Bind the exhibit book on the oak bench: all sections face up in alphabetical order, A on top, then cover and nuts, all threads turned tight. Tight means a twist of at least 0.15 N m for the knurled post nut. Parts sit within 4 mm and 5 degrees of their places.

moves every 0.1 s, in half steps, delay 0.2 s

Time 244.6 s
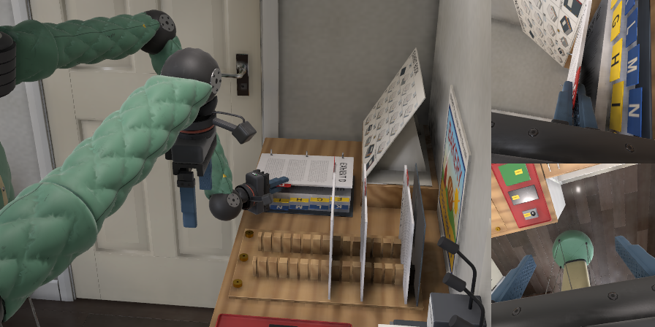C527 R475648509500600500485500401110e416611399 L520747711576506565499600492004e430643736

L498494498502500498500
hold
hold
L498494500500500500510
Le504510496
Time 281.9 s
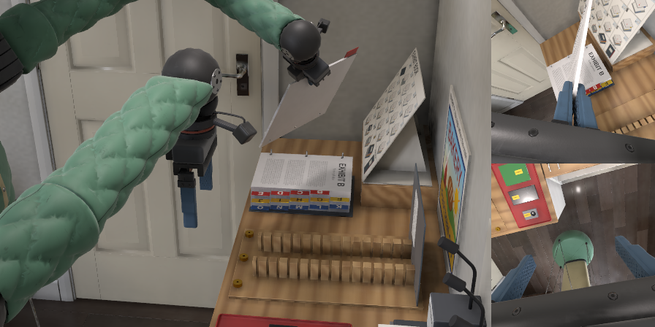C527 R475648509500600500485500401110e416611399 L532659678517567572564548440004e437594727

L466552570533542524500
L468568570535542522500e462562538
L470580568537540518500e458582540
L472596566537538516500
L473604558539538512500
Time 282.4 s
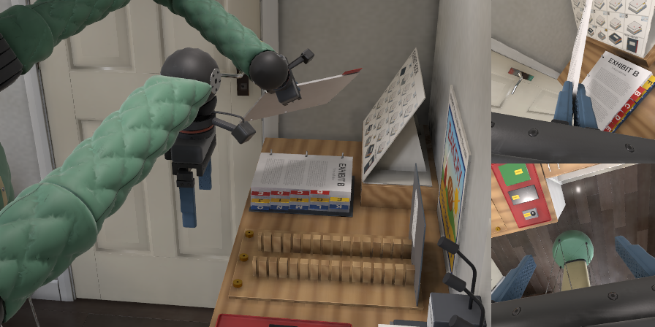C527 R475648509500600500485500401110e416611399 L524673697534549580527577441004e423603739

L477614549538538508500
L482628539540540506500e510536497
L489632527540540504500e537530482
L495636514542538502500e568530464
L500632504538532500500
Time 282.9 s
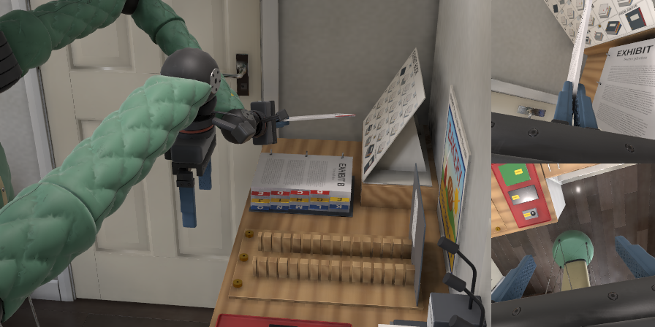C527 R475648509500600500485500401110e416611399 L520703710560525576503594466004e414618746

L502628498536524498500
L500614496528514496500
L498592494520506497500
L496558496512502497500
L498528496e527534476
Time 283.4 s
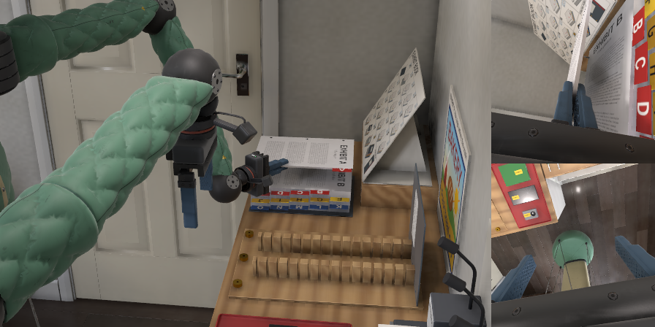C527 R475648509500600500485500401110e416611399 L520735712576503565499600496004e430629736

L498506498e513522487
L496498500e511514489
Le513506489
hold
L500496498504500498500
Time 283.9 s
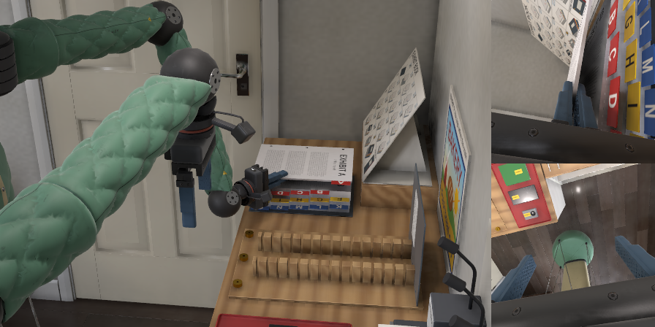C527 R475648509500600500485500401110e416611399 L520742711576501565500600499004e435636732

hold
hold
L496492500e500512498
Le494516502
hold
